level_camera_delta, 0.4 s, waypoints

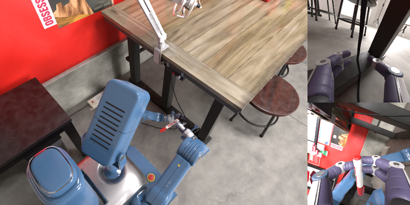R 168 1075 639, -63 -10 77, 23 92 31, 11, tips 0 -16 129, 12 12 129, -12 12 129. L 293 1391 826, 98 19 0, 4 -21 -98, 37, tips 0 29 146, 12 -27 147, -12 -25 146. Camera 1491, 3 81 58, 100 -3 0

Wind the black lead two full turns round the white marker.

R500500501500500500489t500519487i500484490m500484491 L500500499501500501499t500499500i500500500m500499500
